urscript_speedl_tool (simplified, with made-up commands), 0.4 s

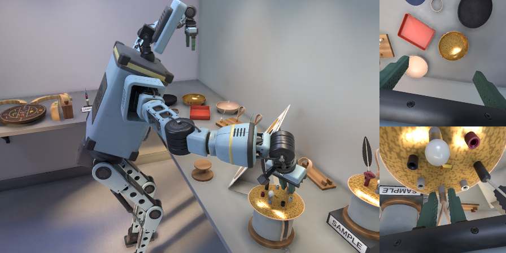R 329 594 766, 32 90 29, -67 0 74, 19. L 8 352 1889, 0 100 0, -29 0 96, 110. Base. Camera 774, 0 44 90, 100 -1 0

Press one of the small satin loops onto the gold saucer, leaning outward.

right: speedl(in_tool([-0.011, -0.004, -0.088, 0.01, 0.01, 0.00]), a=5)
right: rq_move(211)
left: speedl(in_tool([0.000, 0.000, 0.000, 0.00, 0.00, 0.00]), a=5)
left: rq_move(0)
set_base([0.000, 0.000, 0.000])
